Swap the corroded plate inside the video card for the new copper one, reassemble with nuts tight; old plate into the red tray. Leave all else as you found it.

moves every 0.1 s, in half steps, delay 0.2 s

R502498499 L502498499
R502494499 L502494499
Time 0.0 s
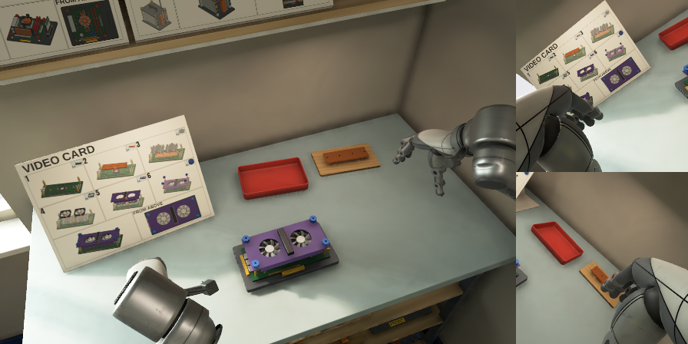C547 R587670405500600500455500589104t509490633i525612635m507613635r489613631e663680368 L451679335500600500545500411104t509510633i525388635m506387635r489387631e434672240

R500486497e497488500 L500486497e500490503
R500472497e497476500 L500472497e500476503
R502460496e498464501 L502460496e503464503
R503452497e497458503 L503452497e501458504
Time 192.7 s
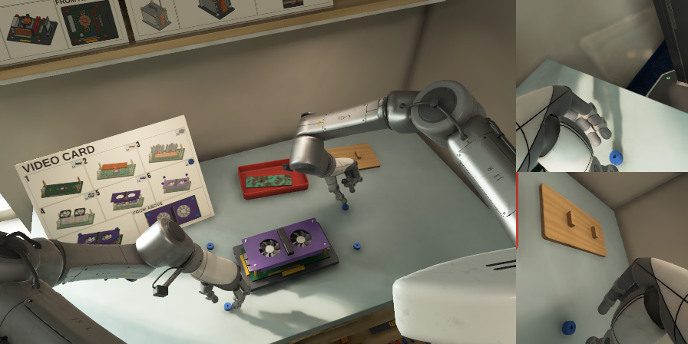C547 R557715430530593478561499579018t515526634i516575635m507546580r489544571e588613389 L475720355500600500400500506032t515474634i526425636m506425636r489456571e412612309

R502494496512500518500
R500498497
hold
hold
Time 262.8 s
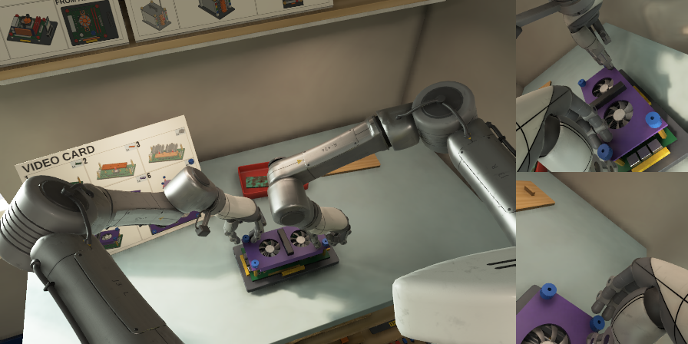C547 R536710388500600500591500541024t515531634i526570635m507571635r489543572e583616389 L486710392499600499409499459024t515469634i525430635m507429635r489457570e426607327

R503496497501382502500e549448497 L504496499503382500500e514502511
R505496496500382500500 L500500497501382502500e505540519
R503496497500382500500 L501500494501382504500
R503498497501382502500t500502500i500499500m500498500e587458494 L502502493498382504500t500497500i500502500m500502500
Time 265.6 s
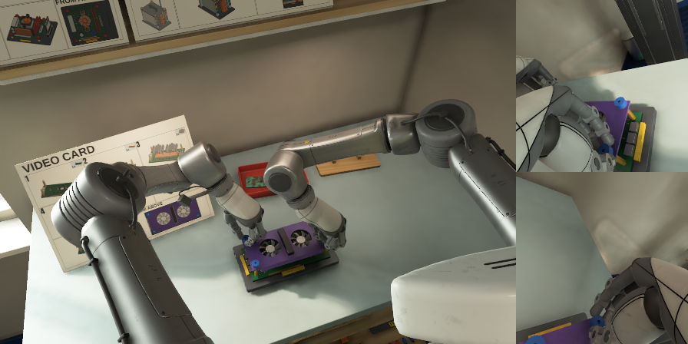C547 R536710389501600500583499445010t517538633i526565635m506563634r489545561e589629391 L486710392501600501417500555010t517462634i526436635m506435635r489455561e441616340

R500498497500486500500t500498500i500504500m500504500 L500496497498486501500t500502500i500496500m500496500
R500498497500440500500t499495500i500505500m500507500r500499503 L503496497500442500500t500503500i500497500m500495500
R499498496501400502500t499494500i499504500r500499506 L502498496500400500500m500497500
R498496494503384500500t499496501r500499506 L498496494502384499500m500501500
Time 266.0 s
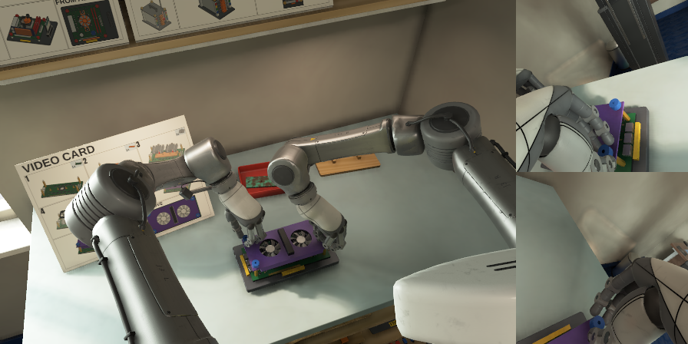C547 R536710389500600499581499442013t516536633i527567635m506565635r489545562e590630391 L486710392500600500419500558013t516463633i526435635m506433635r489455561e442617341

R499496493502382499500m500501501r500500506e477446493 L499494493502382499500t500503500i500498500m500501500r500501505e438466439
R502496496502382499500r500500504 L503496495502382499500m501500500r500501506
R504498499500382500500 L506496498502382499500t499503501i500498501r500501506
R504498499500382500500 L507496499503382500500i500498501r500501506
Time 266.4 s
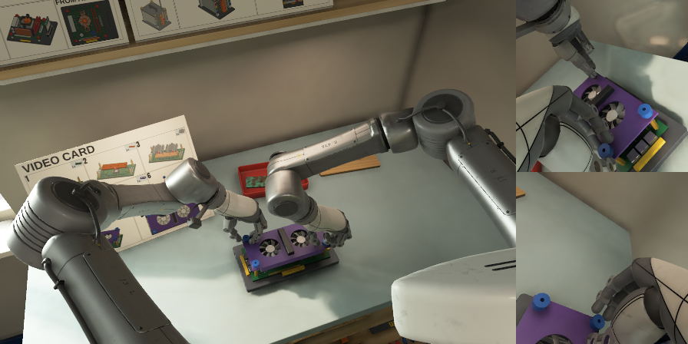C547 R536710388500600500598500520024t515531634i526571635m506571635r489543568e584620389 L486710392499600499402499481018t516466633i526432635m506431635r489455562e428610329

R506498498500382500500 L506496501503382500500e527456511
R505496496500382500500 L504496499503380500500r500500503e522490518
R503496497501384502500 L502498496503382503500e510534522
R503498497501384502500e579454495 L501500494501382504500
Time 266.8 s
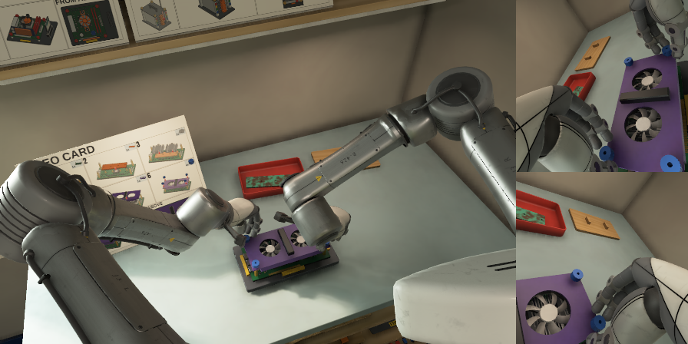C547 R536710388500600499545500589024t515531634i526571635m506571636r489544571e589609389 L487710392501600499454500411023t515469634i526430636m507430635r489457570e429599326

R503498497500384503500t500502500i500499501m500497500 L501502494498382504500t500497500i500503500m500501501
R506498498498382501500t501505500i500497500m500494499 L504500499500382503500t501495500i500506500m500504501
R509498498498396501500i500496500m500494500e556458483 L507500497499398506500t501495500i500506500e576518559
R504496499500442503500t501504500i500494500e524472488 L505500496499442506500t500499500i499502500m500501500e551508538
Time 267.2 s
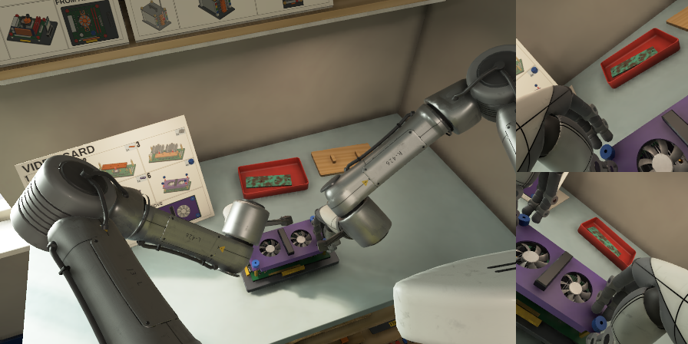C547 R536710388501600500459500591023t515531634i526571635m506570636r489544571e604599388 L487710392502600499541499409022t515469634i526430636m507430635r489457571e435604334

R502496499500482503500t499500500i499500500m501500500 Lt501491498i499505499m500505498r500500499
Rt500507498i499497499m500497498r500500499 L499498496t502482494i498509497m499510496r500500497
Rt501516494i499493497m500492496r500500497 L499498496t503474490i498514495m499514494
R500498497t502525490i498488496m499487494 Lt502477491i498512495m499512495r500500497
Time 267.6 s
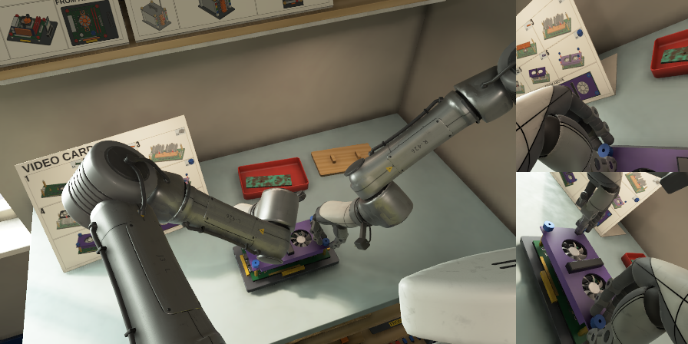C547 R537710388501600500421500561014t516536634i526567636m507566636r489544571e612593386 L488710392501600500579499438013t516463634i525435636m507433636r489457571e445606341

R500498497498502501500t502522491i498489496r500500497 Lt502481493i498511496m500510496r500500497
R497498497500536500500t502522491i498488496m499487494r500500497 L499498498500534500500t501484494i498509497m500509496r500500497
R497498497500584500500t502521491r500500497e466540515 L499498498500582500500t501487495i498507498m500508497r500500497e440494461
R497498497500610500500t502522491r500501497 L496498495502610499500t500489496i499505498m500506497r500499497e422490442
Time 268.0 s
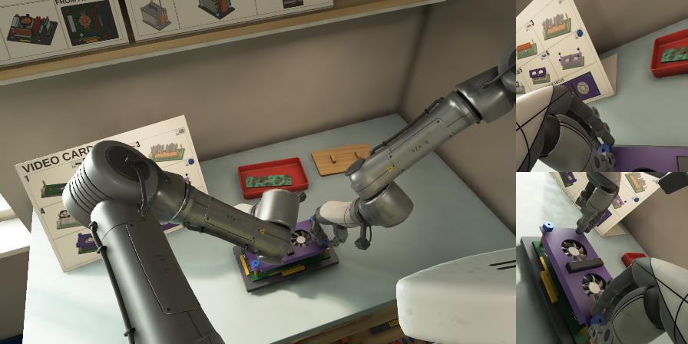C547 R537710388500600500421500562007t517541632i525565635m506564635r489544568e612593386 L488710392500600500579500438007t517460633i526438635m506435635r489456567e445606341

R496498498502618499500t501522491r500501497 L496498495500618497500t500492497i499502499m500505498r500499497
R496498498500618497500t501521492m500489495r500501497e411546508 L496498495499620498500t500494498i500501499m500504498e430498439
R499498498500618497500t501520492i498490496m500490495r500501497 L497498497500620497500t500493498i499502499r500499498
R502498499500618497500t501518493i498491497m500490496 L497498497500618497500t500489497i499504499m500506498
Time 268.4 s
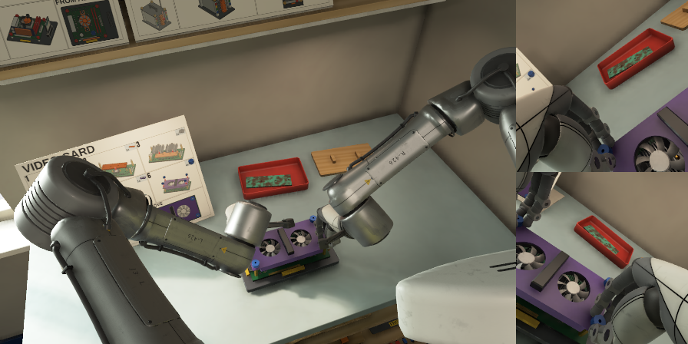C547 R537710388499600499473501596007t517541633i525564635m506563634r489544564e601603389 L487710392500600500528500404008t517461633i526439635m506435635r489456563e432604331

R502498499500618497500t500517493m500491496r500501498 L497496500500618497500t500485495i499506498m500507497r500499499
R503498500500618497500t500515494i499492497m500492496r500501499 L498496501500618497500t500484495m500508497r499499499e519504520
R506498501502618499500t500514495m500493497 L500498500500618497500t500487495
R506498501500616500500t500514495i499493498e484534500 L501496502499618498500t500488496i499504499m500506497e540542550
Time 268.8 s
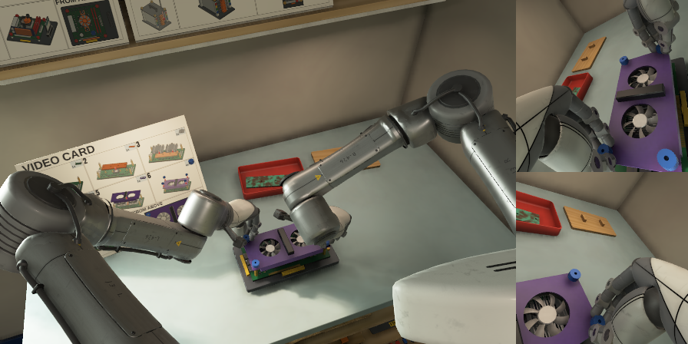C547 R536710388500600500568501574007t517540633i525565635m506563635r489546561e587614389 L487710392499600500433499426008t517461634i526438635m506435635r489455561e426602325

R506498501500616500500t500514495i499494498e493524501 L504496502499618498500t500491497i499503499m500506498e545564556
R504498499500616500500t500507498i499498499m500497499 L503496500498618501500t500495499i500501500m500502499e556570560
R507498499498614501500t500501500i500500499m500501500 L503498500498616501500t500499500i500500499m500499500
R507498499498582501500t500499500i500501500 L506498501497582503500t500500499i500499500
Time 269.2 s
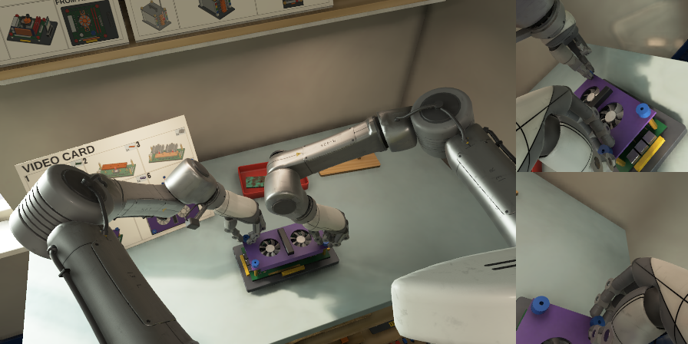C547 R536710389500600500600500493008t517539633i526564635m506563635r489546560e584622390 L486710392501600501400501506008t517461634i526439635m506435635r488454560e433609333

R504498499500534500500m500501499 L506496498497536503500t500500499m500499500
Rt500501499i500502500 Lt500500499i500499500
R500498497501498502500t500500499i500502500m500502500 L502496496500500500500t500501500i500498500m500498500
R503498497500464503500t500498499i500504500m500504500 L502498499500464500500t499504500i500494500m500495500r500501502
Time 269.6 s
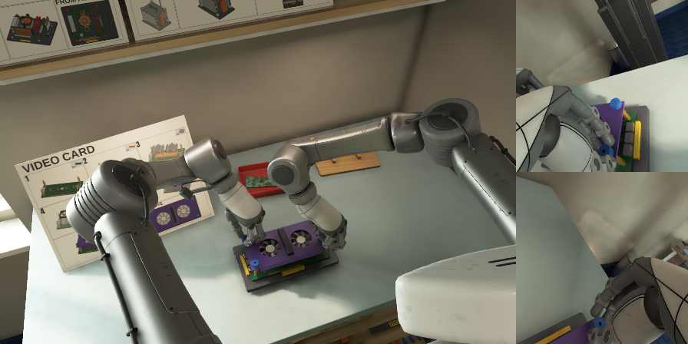C547 R536710389501600499579499438012t516536634i526565635m506565635r489546560e589628391 L486710392500600500421500561012t516463634i526437635m506434635r488454560e443616342

R503498497500416503500t500497499i500502500 L503498497500416500500t499505500i500494500m500496500r501501505
R499496496500390500500 L501496494500390500500r501503507
R498496494502382499500t500499500e467450491 L498496494502382499500i500497501r501502507
R499498496502382499500 L501496494502382499500r500501506
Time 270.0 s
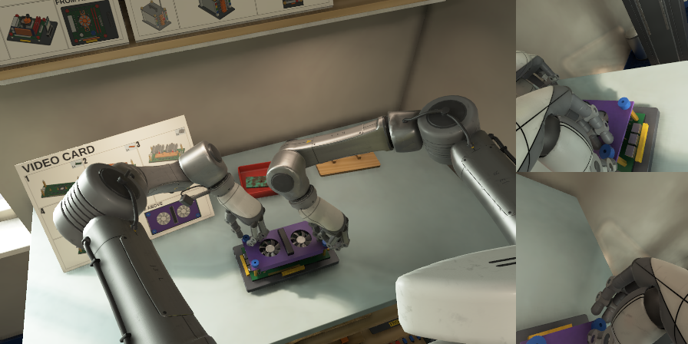C547 R537710389499600499593501465018t516534633i526568634m506568635r489546560e587625390 L487710393499600500407500536020t516467634i526432635m506430635r489455562e437615337

R503498497502380499500t500499501i500501500m500501500r500498504 L503496495502380499500t500500501m501500500
R504496499501380502500t500498501i500502501r500497507 L506496498502380499500
R503496497501382502500m500501501r500498508 L507496499503382500500e516454500
R505498496500382500500m500501501r500499506 L506494501503382500500e520476512
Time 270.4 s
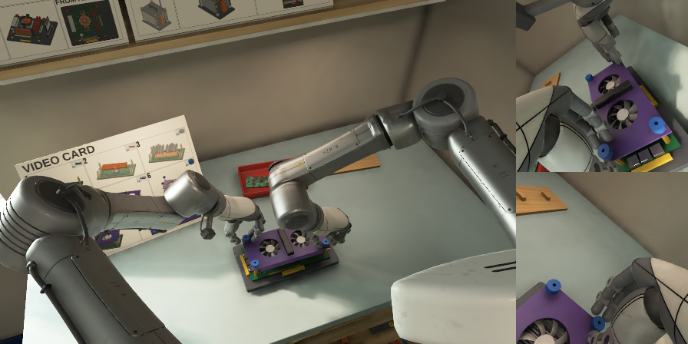C547 R536710388500600499591500541019t516533633i526568634m506569635r489546560e583614389 L486710392499600499409499459024t515469634i526429636m506429635r489457570e426606326

R505498496500382500500r500500504 L503498497503382500500e508522517
R503496497501382502500e572454496 L501500494501382502500e514550530
R503498497501382502500t500499501m500499500r500500502 L499502493498382504500t500498500i500502500m500501500
R503498497500382503500t500503501i500496500m500495500e581460489 L502502496498382504500t501495500i500505500m500504500
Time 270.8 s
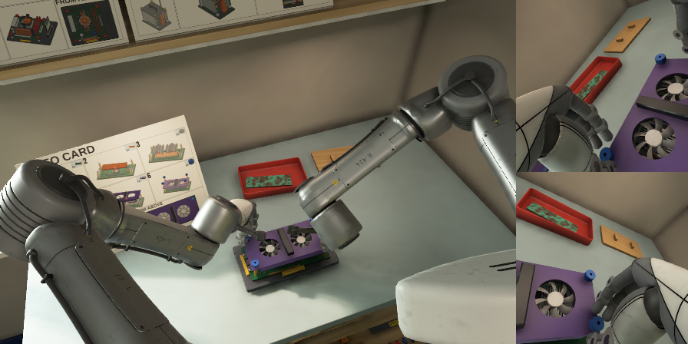C547 R537710388501600499514501599023t515531634i526570635m506570635r489543570e593603388 L488709393502600500486500401024t515469635i526429636m507429635r489457571e428602327

R506498498498384501500t501504500i500495500 L506502498499384506500t501494500i500506500m500505500
R507496497500418503500t501506500i500495500m500495500 L507500497499418506500i500505500m500505500e569510550
R503496497500464503500t500505499i500498500m500498499 L505498496499466506500t500495499i499503499m499502499e539500525
Rt501513496i499494498m500494497r500500497 L499498496500492503500t500500499i499501500m500502500
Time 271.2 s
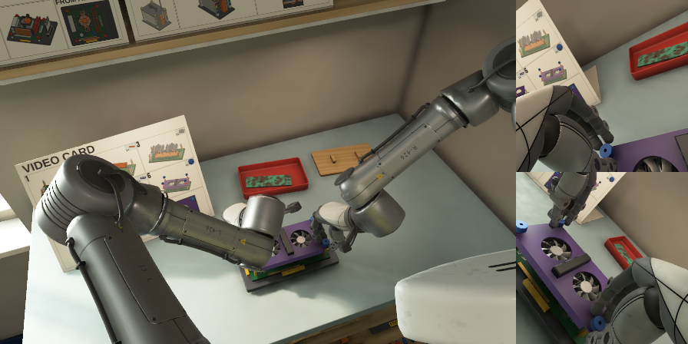C547 R537710388501600500432501573017t516533635i526567635m506566636r489543572e608593386 L487710392502600500569499427016t516465635i526434636m507433635r489457571e439608338

Rt502521492i498489496m500490495 Lt500501500i499502500m500504500
Rt502519493m500491496r500500497 Lt500498499i500503499m500502499
Rt501515494i498491497m500493497r500500497 Lt501490497i499506497m499504497r500500498
R499496496500514500500t501519492i498489496m499492496r500500497 L502498496500516500500t501484495i499509497m499507496r500500497
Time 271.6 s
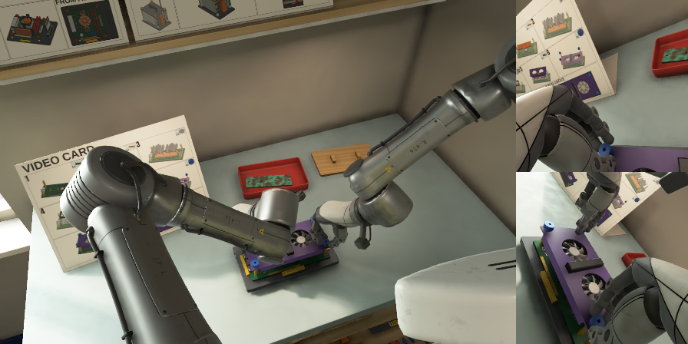C547 R537710388501600500421500561009t517540633i526566635m507563634r489543569e610592385 L487710392501600500579499439013t516463634i526434636m507434636r489457571e444608341

R499498496500560500500t501519492r500500497e479528512 L500498497500560500500t501484495i498509497r500500497
R496498495500600500500t501520492i498488496m499491496r500501497 L497496497500600500500t502478492i497513496m500512495r500500497
R495498497502614499500t501521491i497487495r500501497e426546514 L496496495502614499500t501480492i498511496m500511495r500500497e420494439
R496498498502618499500t501520492m500493497r500501497 L496498495500618497500t501483493i498510496m500508496r500500497
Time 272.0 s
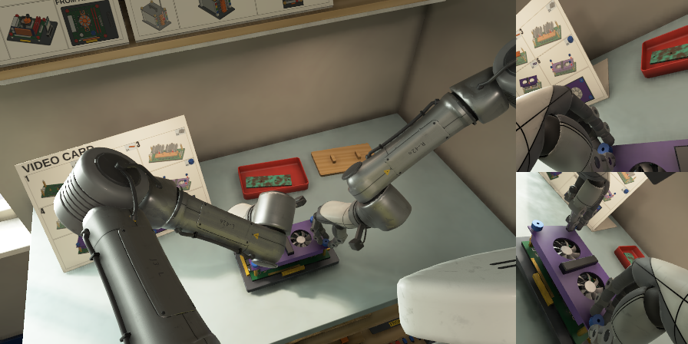C547 R537710388500600499435500576007t517540633i526566635m506562634r489543566e609595386 L488710392500600499565500424007t517459633i526437635m506435635r489457568e440607338

R496498498502618499500t501521492r500501497 L497498497500618497500t500486495i499508497m500506497r500499497e445492444
R497498500500618497500t501519493i498488496m501495499 L499496498500620497500t500490497i499506498m500504498r500499497
R498498501500618497500t501518494m501496499r500501499e439550501 L500496497500620497500t500490497i499505498r500499497
R498498501502618499500t500516494i498490497m500497499r500502499 L502496499500618497500t500491497
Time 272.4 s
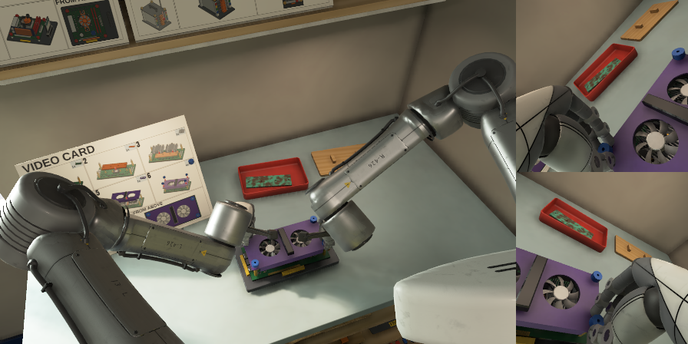C547 R537710388499600500518501598006t517540633i525565635m506560633r489545562e593605389 L487710392499600499483499401007t517459633i526437635m506436634r489456564e426605326

R498498501502618499500t500513496i498492498m500498499 L501496502500618497500t499491497i499504499r500499498
R501498502500618500500t499508497i499493498m500499499 L504496502499618498500t499491497e546522550
R504498502500618500500t499505498i499494498m500500499 L506496501499618498500t499490497r500498499e539558551
R504500502500618500500t499503499i499497499m500500499 L503496500497618500500t500493498i499503499m500502499r500499500e544576554
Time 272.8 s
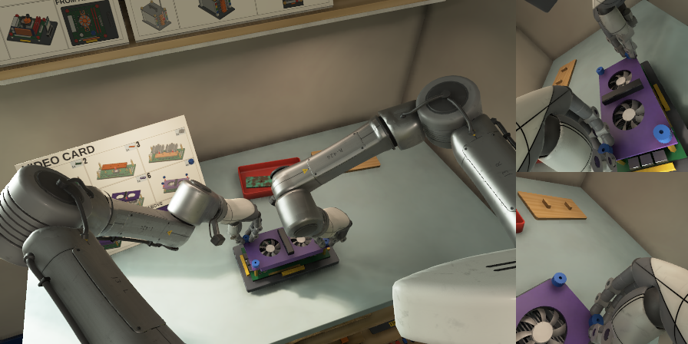C547 R536710388500600500588500548007t517540633i526566636m506561634r489547560e584616389 L486710392500600501412500453008t517460634i526437635m506436634r489455561e429602327

R504500502500618500500t500502500i499500500m500499500 L501498502498618501500t500498499i500500499m500500501r500501500
R506498501500604500500t500501500i500501501m500500501 L503498500498602501500t500500499i500499500m500499500r500501501e571558559
R506498501500558503500i500502500 L504496499497558503500t500501500i500499500
R503500500500518503500t500502499i500502500m500502500 Lt500501500i500499500m500499499
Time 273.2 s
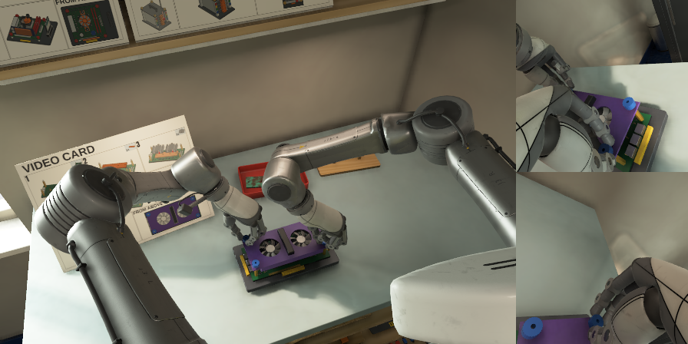C547 R536710388501600500592499461010t516538634i526566636m506562634r489547560e587627390 L486710392501600501408500539009t517461634i526436635m506435635r489454561e438613338

R503498497t500501499i500502500 L502496496498502501500t500501500i500499500m500498500
R503498497500486500500t500499499i500504500m500505500 L500496497500486500500t499503500i500496500m500496500
R502498499500440500500t499496499i500504500m500507500r500498504 L502498499500440500500t499506500i500495500m500494500r500501503
R500498497500400500500t499496500i500502500m500506501r500499505 L502498496500400500500m500496500r500501506
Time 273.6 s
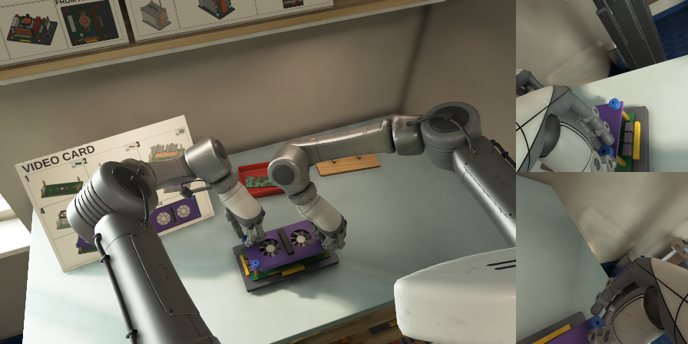C547 R536710388500600500579500438014t516536634i526568636m506563634r489547560e591630391 L486710392500600500421500561012t516463634i526435635m506434634r489454561e443617342

R498496494502386499500t499496500r500499506e462448492 L498496491500384500500m501499501r500502507
R498496494503382500500t500498501m500502501r500499506 L499496493502382499500i500499500r500501506
R502496496500382500500r500499505 L502496496503382497500
R506498498500382500500r500498504 L506496498502382499500r500500502
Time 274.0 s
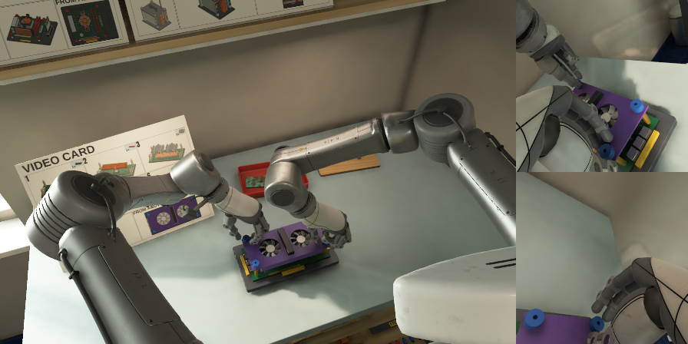C547 R536710388500600499600500497023t515531634i526571636m506570635r489546565e585623390 L486710392499600499400499503023t515469634i526430635m506429635r489456567e431612332

R506498498500382500500 L507496499502382499500
R506498498500382500500 L507496499503382500500r500500501e527456511
R503498497501382502500 L504496499503382500500e526486520
R503496497501382502500e564452497 L500498497503380503500e515530524
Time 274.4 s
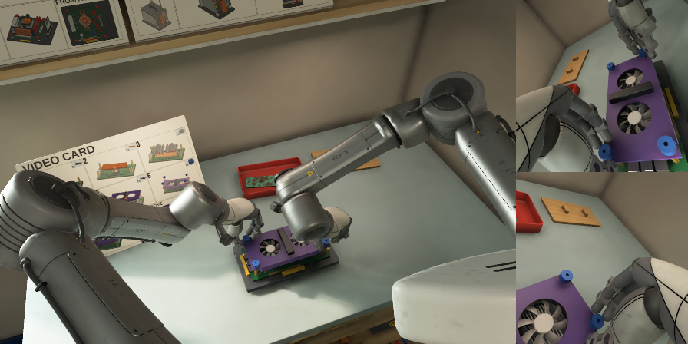C547 R536710388500600499564500577024t515530634i526571636m506571636r489543571e586611389 L487710392501600498435499424023t515469634i526430635m507430635r489457571e427602325

R503496497501384502500 L501500494501382504500
R503498497498384501500t501503500i500496500m501497500 L501502494498382504500t500499500i500501500m500502500
R506500501498382501500t501506500i500493500m501494500e580456487 L504502499498382504500t501497500i500504500m500505500e583516567
R507498499500396503500 L506500498499398506500m500505500
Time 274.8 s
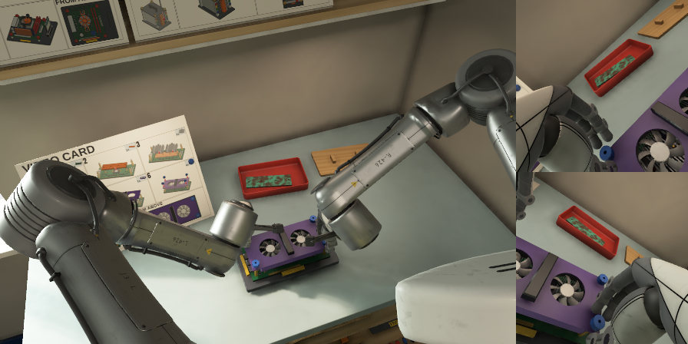C547 R536710388501600500480500598024t515530634i526571636m506571636r489543571e600601388 L487710392502600500520499402023t515469634i526430635m507430635r489457571e432603330

R506496498500442503500t500501499i500498499m500499499 L505498496499442506500t500497501i500504501m500505500
Rt500507497i499496498m499496497r500500499 L502498496500482503500t500497501i500503501
R499498496498498501500t501515495i498491497m499492496r500500497 L499498496t501497500i500503500m500501499
Rt502522492i498487496m499488495r500500497 Lt500497499i499502499m499504499
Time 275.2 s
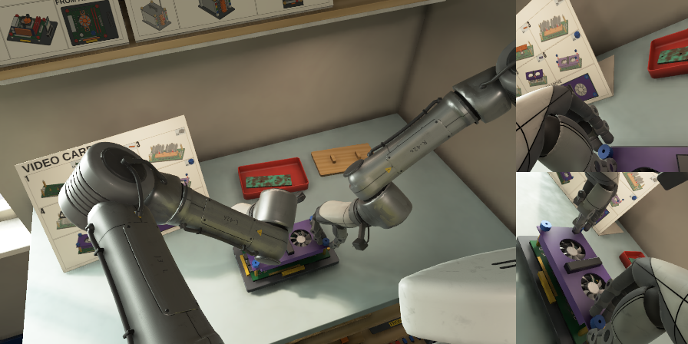C547 R537710388501600501422500562015t516536634i526566636m507567636r489543571e611593386 L487710392501600500578499438016t516466634i526434635m507433636r489457571e444606340

Rt502522491i498487495m499488494r500500497 Lt500498500m500502500
Rt502522491i498487495m499487494r500500497 Lt500501500m500501500
R500496497500502500500t501521491r500500497 Lt500494498i499504499m500503498r500500499
R499496498500536500500t501521491r500501497e488516507 L500498497500534500500t501487496i499507498m500506497r500500497e481494487
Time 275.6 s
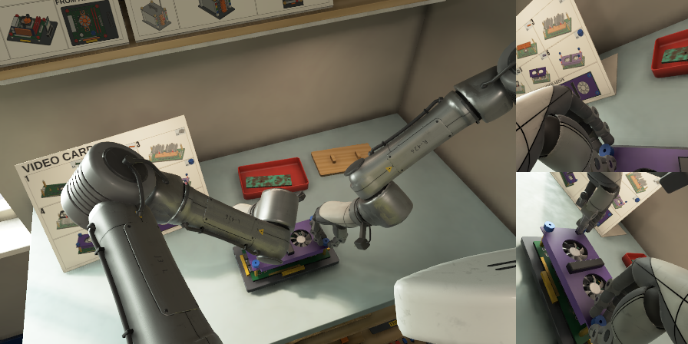C547 R537710388500600500421500561007t517541632i526563635m506566635r489543568e612593386 L487710392500600500579500438011t516463634i526436635m507435636r489457571e445606341

R499498498500584500500t501521491i497487495m501487494r500501497e466538515 L500498497500584500500t501485495i499509497m499508496
R497498497500610500500t501521491m501487495r500501497 L500498497500610500500t501484494i499509497m499508496r500500497
R497498497502618499500t501520492i497488496m500489496r500501497e418546513 L497498497502618499500t501486495i499508497r500500497e421498438
R499498498502616499500t501518493i497489496m499490496 L497498497500618497500t501487496r500500497
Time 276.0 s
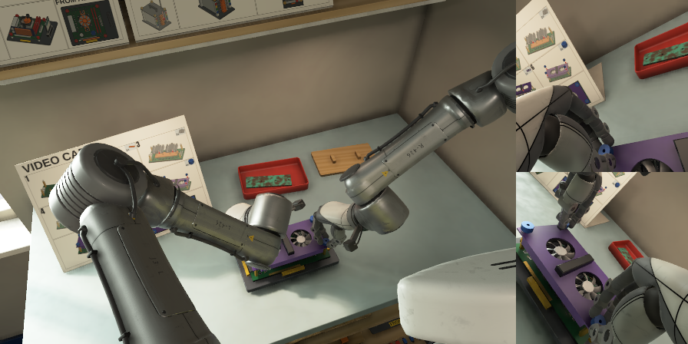C547 R537710388500600499443501582006t517541632i527563635m506564634r489544564e609597387 L487710392500600499557500418008t517461634i525437635m507436635r489456569e440605337

R499498498500616497500t501517494i497490496m499491496r500501499 L499496496500618497500t501486496i498507498m501506498r500500497
R502498499500618497500t500513495i497492497m500493497r500502499 L499496498500618497500t501486495i498506498r500499497
R503500500502618499500t500510497i498493498m501495498 L500498500500618497500t500488496r500499497
R503500500500616500500t499508497i498494498m501496498e463550499 L500498500500618497500t500490496i499505498m500504498r500499497e520504522
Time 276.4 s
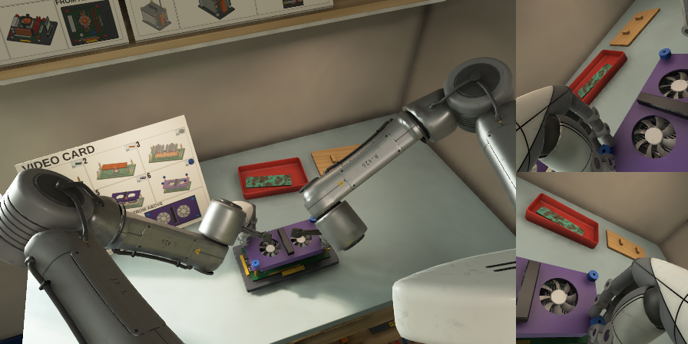C547 R536710388500600500529501596007t517540633i526563635m506564635r489545561e592608389 L487710392499600499472499404007t517461634i526438635m506437634r489456565e426604325

R504498499500616500500t499508497 L500498500499618498500t500493498i500504499m500503499r500499498
R504498499499616498500t499508497i499495498e487544500 L501496502499618498500t500493498i500503499e536546548
R504500499498614501500t500509498m500497499e496532501 L501496502497616500500t500493498i499504499r500499499e545562556
R503498500500616500500t500505499i500498500m500499500 L500498500498616501500t500496499i499501500m500501500e559570563
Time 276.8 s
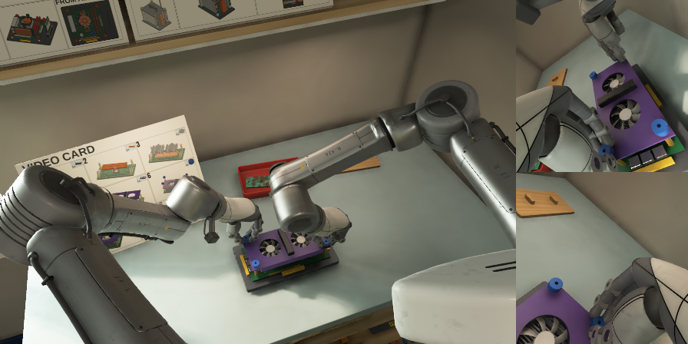C547 R536710388500600500593500536009t517539633i526563635m507564635r489547560e584619389 L487710392499600501407500463008t517461633i526438635m507436635r489455561e429603328

R504498499500614500500t500501500i500501500m500501500 L503498500498616501500t500500499i499500500m500500499r500501500
R504500499500580500500t500500499 L503498500496582501500t500501500r500501501
R504500499500532503500t500500499i499501500m500501500 L504498499497534503500t500501500i500499500m500500499
Rt500500499i500502500m500501500 Lt500501500i500499499m500499500
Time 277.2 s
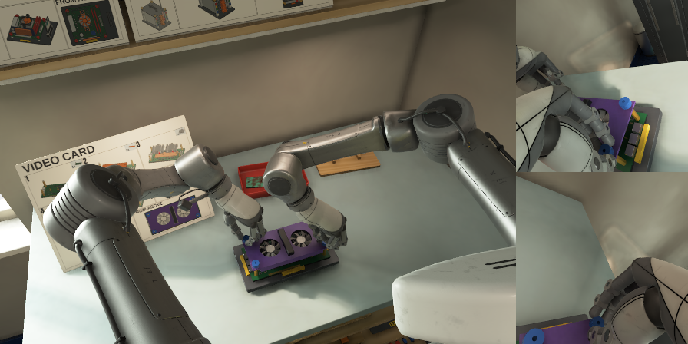C547 R536710389501600500587499451010t516538634i526563635m507564635r489547560e587626390 L486710392501600501413500549010t517462634i526437636m507435636r489454561e440615339

R500496497t500499500i500503500m500503500 L500496497500498500500t500502500i500498499m500497500
R500498497500464500500t499496500i500504500m500505500 L500496497500464500500t499505500i500495500m500494500r500500501
R502498499500416500500m500504500 L500498497500416500500t499505500i500495500r500501505
R499498496501388502500t500498500i500503500 L499498496500390500500i500496500m500497500r500501506
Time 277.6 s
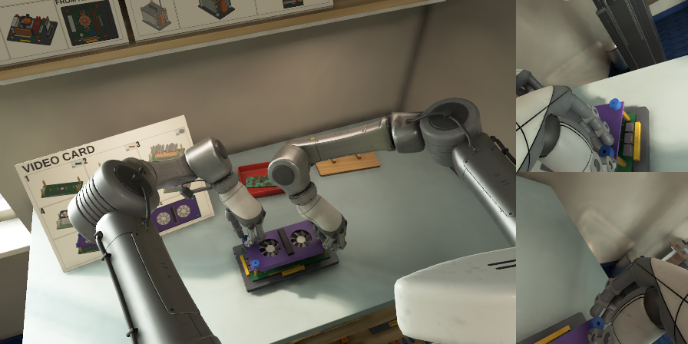C547 R536710388500600500579500439014t516536633i526565635m507566635r489547560e590628391 L486710392500600500421500561013t516464634i525435635m507434635r489455561e444616342

R497496493501382502500t500499500i500503500r500498505e467450491 L499496493502382499500i500498500r500501506
R501496494502380499500i500502500 L503494495502380499500r500500505
R503496497502382499500t500499501m500501500r500499506 L503494497502382499500
R504498499500382500500t500498501r500499506 L506496498502382499500r500500502
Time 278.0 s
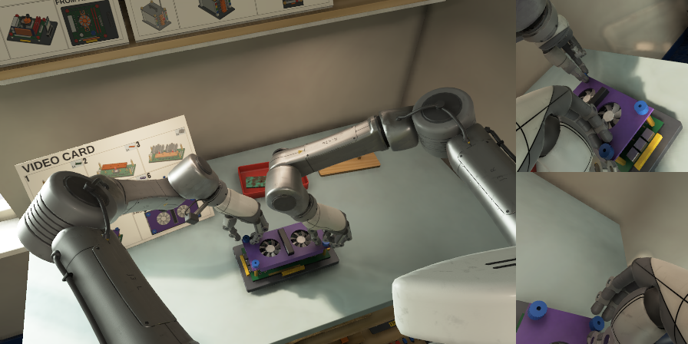C547 R536710388499600499600501508021t516532633i526569635m507570635r489546561e584619389 L486710392499600499400499492023t515469634i525430635m507429635r489456568e430611331

R504498499500380500500r500499505 L507496499503380500500
R504498499501382502500r500499504 L506496501503382500500e520476512
R505498496501382502500 L504496499503382500500e507524515
R502496496501380502500e572452496 L501502494500380503500e513550528
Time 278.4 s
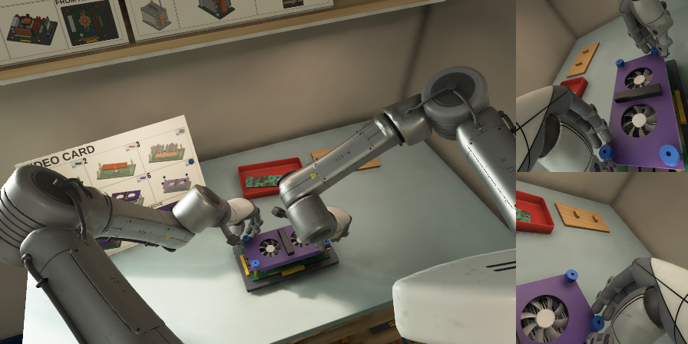C547 R536710388500600499555500583024t515531634i526570635m507571635r489544569e586608388 L487710392501600499445499417024t515469634i525430635m507429635r489456571e428600326

R503496497500382500500t500501500 L499502493498382504500t500501501i500499501
R504498499498382501500t501504500i500496500m500497500e584458489 L503500495499382506500t500498501i500503501m500503501e573520567
R506498498500384503500t501505500m500496500 L506500498499384506500t501496500i500504500m500504500e587516569
R507498497500416503500t501505500i500495500m500496500 L506500498501418504500t501494500i500507499m500505500
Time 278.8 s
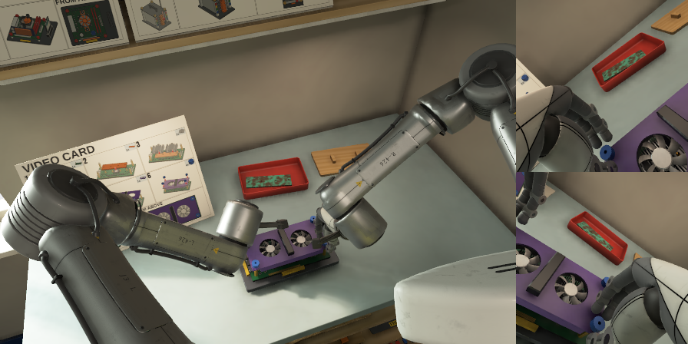C547 R536710388501600500470500595024t515531634i526570635m507571635r489544571e600598388 L487710392502600499531498405024t515470634i525429635m507429635r489456571e432606331

R505496496500464503500i500496500m500496500 L505498496501466504500t500498500i500502500m500501500
Rt500503499i499498499m500499500 Lt501492498i499504499m500503499r500500499
Rt501511496i498494497m499496498r500500498 Lt501484494i499508497m499508496r500500497
Rt502520492i498490496m499492496r500500497 L500498497t502475490i498513495m499512494
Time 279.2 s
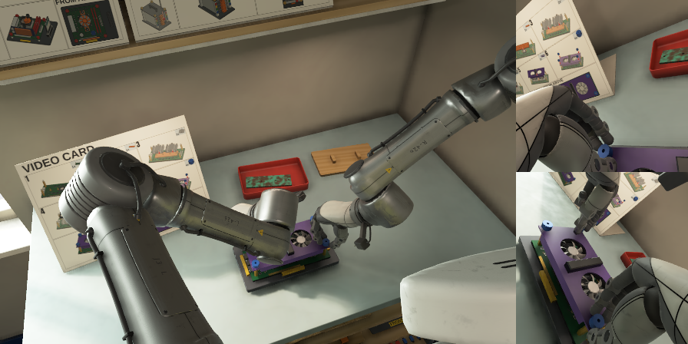C547 R537710388500600500421500562014t516536634i526567636m507566635r489544571e610591385 L488710392501600500579499438015t516465634i526435635m507432635r489456571e443608340

Rt501519493i498489497m499491496r500500497 Lt502478490m499511495r500500497
R499498498500514500500t501518493i498489497m500491496r500500497 L499496498500514500500t502478491i498513496r500500497
R497498497500560500500t501519493i498488496m500491496r500500497e478526510 L499496498500560500500t501483494i498510497m500508497r500500497e463490473
R497498497500600500500t501520492i498487495m500490496r500500497 L499498498500600500500t500486495i498509497m500507498r500500497
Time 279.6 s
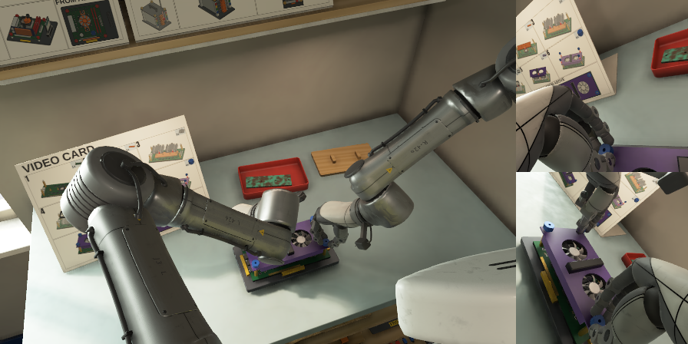C547 R537710388500600500421500561008t517541632i525565635m506564634r489544568e610592385 L488710392500600500579500438007t517460633i525437635m506436634r489456568e444608341

R497498497500614500500t502522491i498486495r500500497e426546514 L499498496502614499500t501483493i498510496m500508497r500499497e424492438
R497500497500618497500t501522491r500501497 L499498496500618497500t501481493r500499497
R499500498500618497500t501521492i498488496r500501497 L499498496499620498500t501480492i498512496m500509496r500499497
R500498500500618500500t501519492i498489496m499491496r500501497 L499498498500618497500t501480492i498511496r500499498e464492462
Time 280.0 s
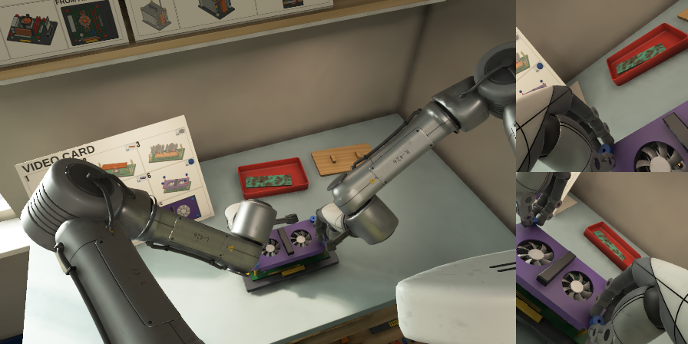C547 R537710388499600499473500596007t517541633i526564635m507564634r489544565e601599388 L487710392499600500528500404007t517460633i525437635m506436634r489456564e432606332

R500500500500618500500t501517494i498491497m499493497r500501498 L502498499500618497500t501481493m500509497
R501500502499618498500t500515494i498492497m500494497 L502498499499618498500t501482493i498510496m500508497r500498499
R503498500499618498500t500512496i498493498m500496498r500501499 L502498499499618498500t500483494i498509497m500507497
R503500500500618500500t500511496i498494498e483552501 L503496500500618497500t500485495i498508498m500506498e541526547
